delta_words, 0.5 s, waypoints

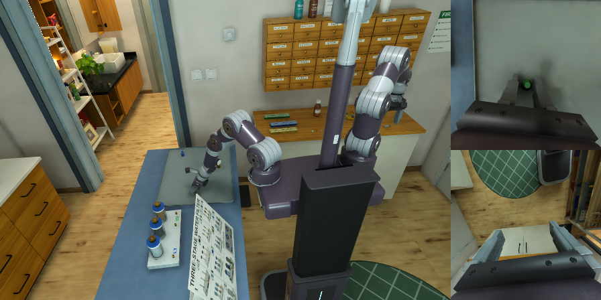R 717 685 1097, 0 100 0, -99 0 -10, 94. L -257 1085 1116, -52 85 11, 22 1 97, 32. Base. Camera 1111, -4 59 81, 100 6 0

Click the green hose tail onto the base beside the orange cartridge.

R right 0 tipaway 0 L left 3 up 3 near 5 tipaway 0 close 32 B499501500
